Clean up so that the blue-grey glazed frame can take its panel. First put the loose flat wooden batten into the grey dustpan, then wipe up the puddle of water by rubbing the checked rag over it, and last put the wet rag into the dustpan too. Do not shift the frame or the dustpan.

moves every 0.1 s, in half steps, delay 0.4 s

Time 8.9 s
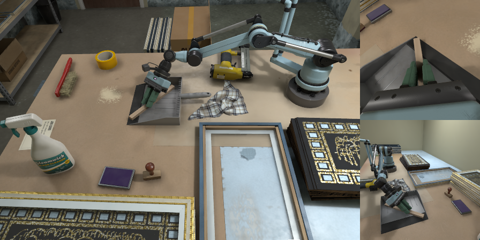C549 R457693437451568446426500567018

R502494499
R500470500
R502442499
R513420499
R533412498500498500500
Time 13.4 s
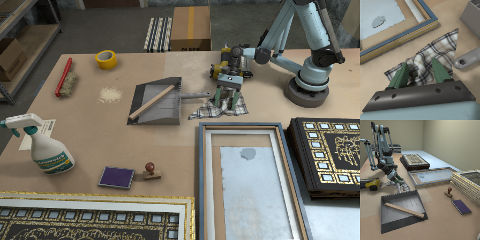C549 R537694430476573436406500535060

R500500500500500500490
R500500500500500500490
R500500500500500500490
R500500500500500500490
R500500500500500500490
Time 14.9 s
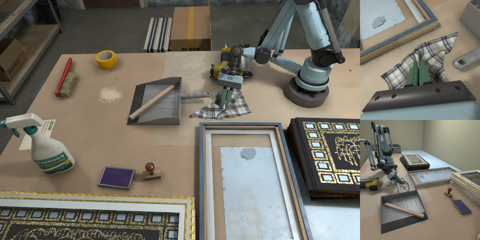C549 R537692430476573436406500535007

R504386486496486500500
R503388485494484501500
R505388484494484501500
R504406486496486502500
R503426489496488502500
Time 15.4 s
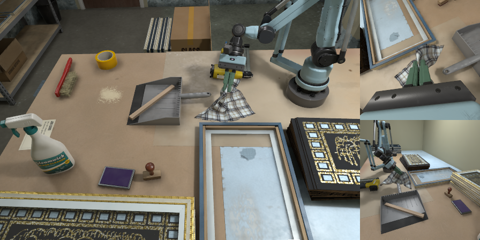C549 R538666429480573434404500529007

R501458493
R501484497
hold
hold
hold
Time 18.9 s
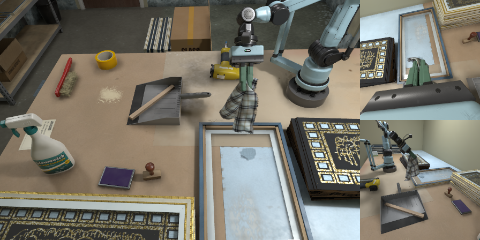C549 R547641393499571429400500502007

R505612479
R502618495500498500500
R500616500
R501606502
R501594502
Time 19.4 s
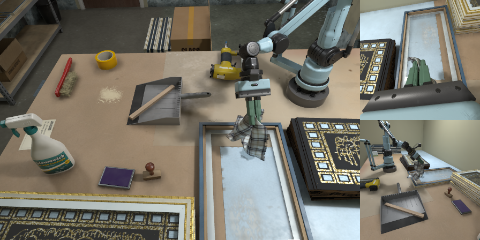C549 R552662375505569428400500493007

R501572502
R500548500
R500524500
hold
hold
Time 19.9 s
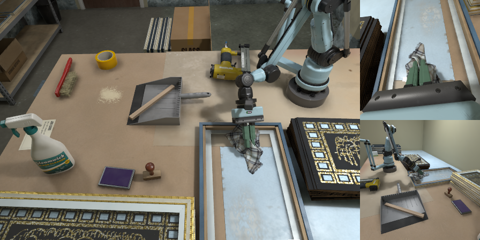C549 R552687374506569428400500492007

hold
hold
R500504479
R508504464
R533502477
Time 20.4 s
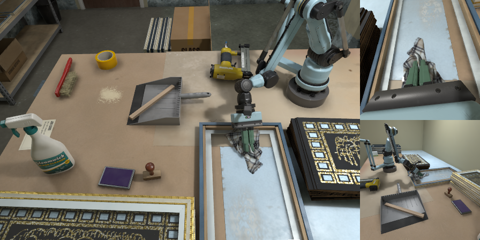C549 R552691374506569428400500492007

R555502509
R537504546
R500504571
R453504560
R425504530
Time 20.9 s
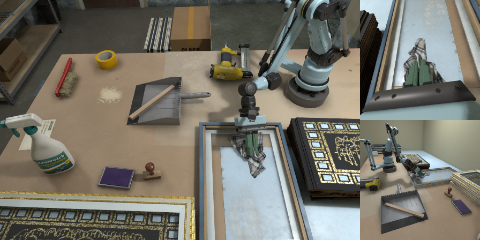C549 R556691371506569428400500492007

R422504483
R441504446
R484502425
R527502424
R564502454
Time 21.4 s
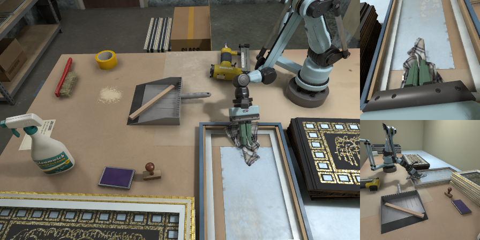C549 R547691380506569428400501492007

R580502492
R567502539
R539502570
R492504577
R451504564
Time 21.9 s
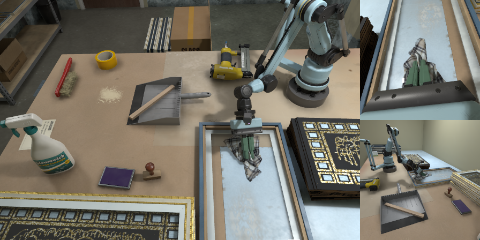C549 R555691368505569428400500493007

R424502524
R423504481
R448504442
R484502422
R532502430
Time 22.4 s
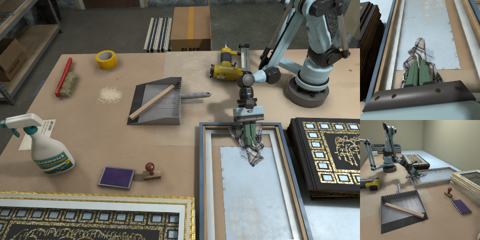C549 R551691382506569428400500492007

R565502457
R574502502
R563502541
R528502564
R490504569
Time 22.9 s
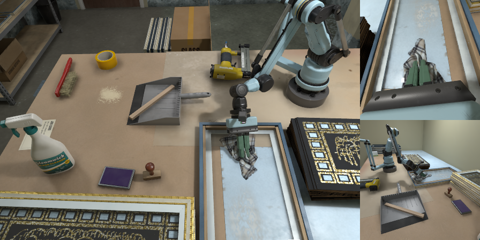C549 R549691368506569428400500492007

R454504548
R434502518
R438504479
R458504452
R495502441
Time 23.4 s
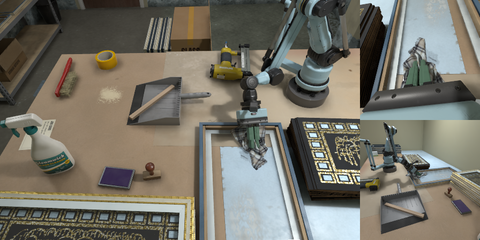C549 R555691380506569428400500492007

R526502444
R549502473
R557502503
R542504531
R520504548
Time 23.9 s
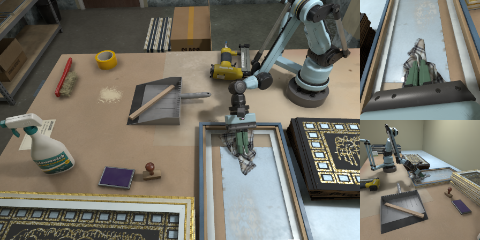C549 R547691372506569428400500492007

R489502547
R466502534
R455504509
R457502485
R476502465
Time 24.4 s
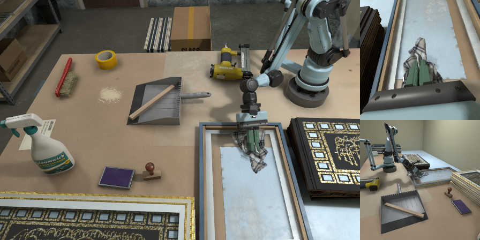C549 R556691376505569428400500492007

R497504458
R518502467
R532502483
R534504504
R525502521
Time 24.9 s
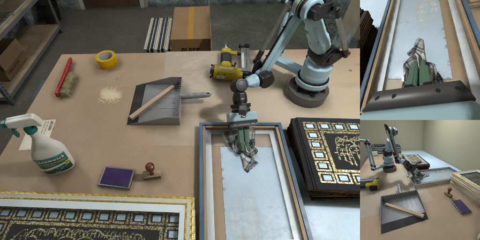C549 R548691374506569428400500492007

R509502529
R492504527
R481502515
R475502505
R482504501
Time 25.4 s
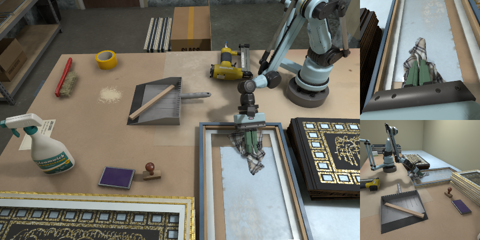C549 R554691375506569428400500492007

hold
R496502500
hold
hold
hold
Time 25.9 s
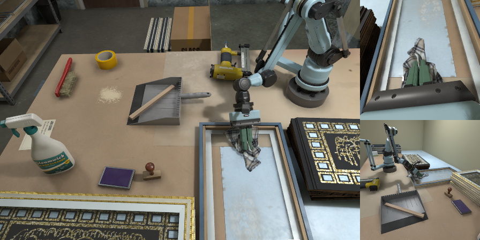C549 R551691377506569428400501492007

hold
hold
R495470503503506501500
R491436505504512500500
R489404506506518499500
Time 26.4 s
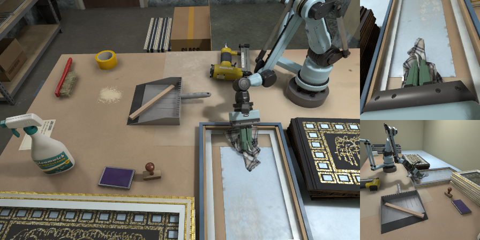C549 R551691377506569428400500492007

R489388506506520499500
R488378507506522499500
R482374510506524499500
R475376516504528500500
R467378523504532498500
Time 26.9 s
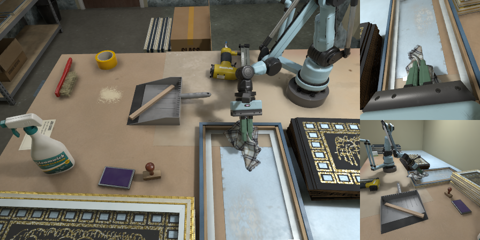C549 R549677378500572430400501502007

R452384533502538499500
R437392544501542502500
R422408554502546504500
R412424564501548502500
R401442573499548503500
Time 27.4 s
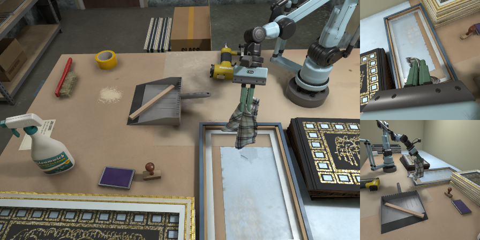C549 R541642383482576437404502529007

R394458577498548505500
R393476579498546505500
R390486583498544505500
R392494582497540506500
R390496583497538506500
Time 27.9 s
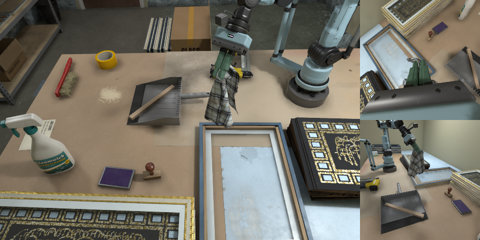C549 R520625398459576449422500562007

R392498582497538506500
R394500581498536508500
R394514581496536509500
R397530579494536510500
R417554569496528509500
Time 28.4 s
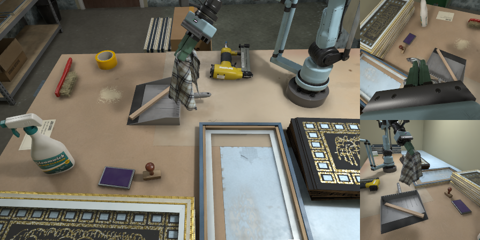C549 R492622419440572466450499586007

R439576554499520507500
R462592535500512504500
R480602522
R497608511500502500500
R506608503
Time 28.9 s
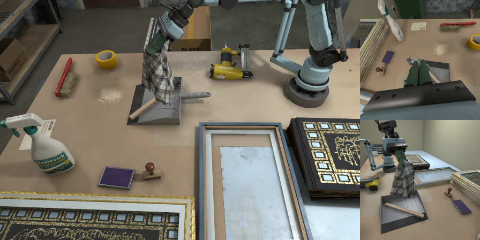C549 R467630438428567482476500597007

R511608499
R511608499
R511606499
R509600500
R506582499
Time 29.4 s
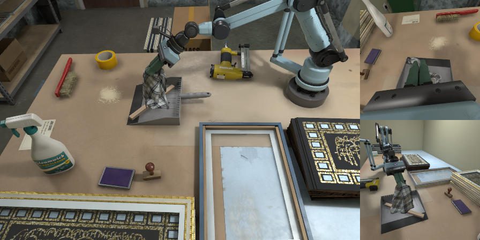C549 R465660443426565485480500598007

R504562498
R502536499
hold
hold
hold
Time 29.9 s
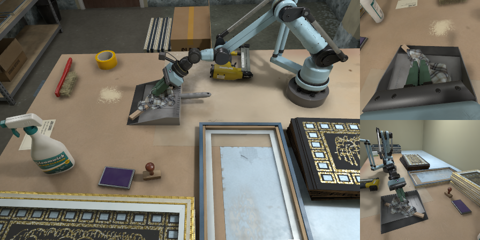C549 R467683442426565485480500598007

hold
hold
hold
hold
hold
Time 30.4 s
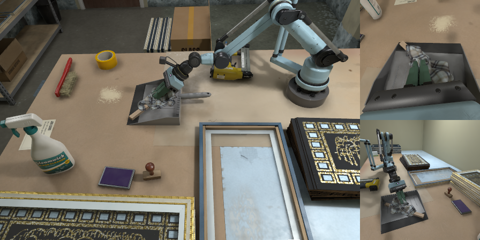C549 R467685442426566485480500598007

R500500500500500500539
hold
hold
hold
hold
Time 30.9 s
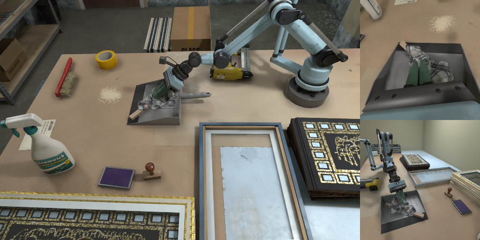C549 R467685442426566485480500598007

hold
hold
hold
hold
hold
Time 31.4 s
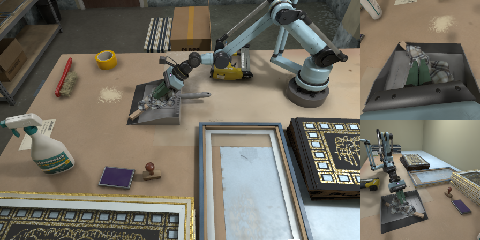C549 R467685442426566485480500598008

hold
hold
R503488501500500500540
R511464503500500500540
R523440505500500500540
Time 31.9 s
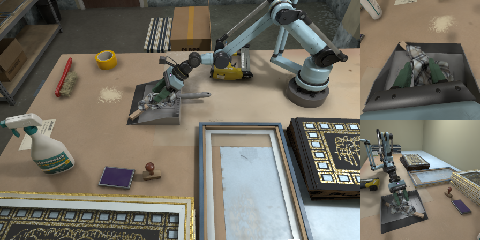C549 R467685442426566485480500598046

R536422508500500500540
R546412509500500500540
R554412511
R554424511
R546438509
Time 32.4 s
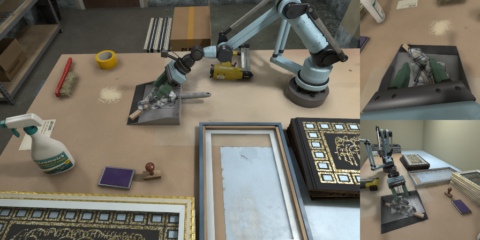C549 R470676443426566485480500598061

R531458506
R515480503
hold
hold
hold
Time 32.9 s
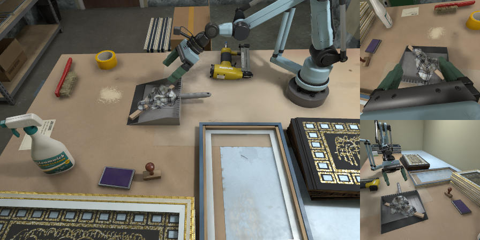C549 R483656446426566485480500598094

hold
hold
hold
hold
hold
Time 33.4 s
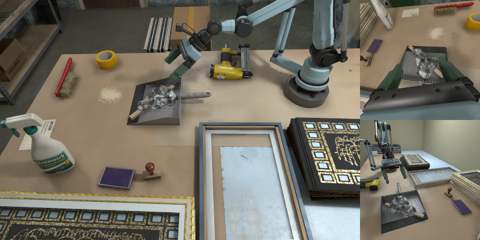C549 R484655446426566485480500598094

hold
hold
hold
hold
hold
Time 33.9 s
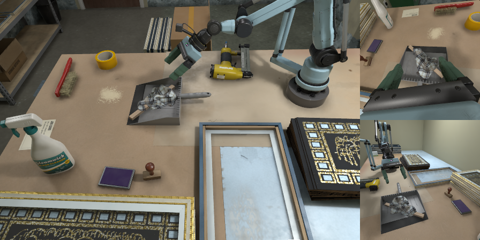C549 R484655446426566485480500598094

hold
hold
hold
hold
hold
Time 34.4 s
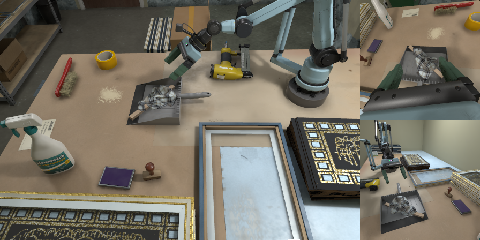C549 R484655446426566485480500598094

done
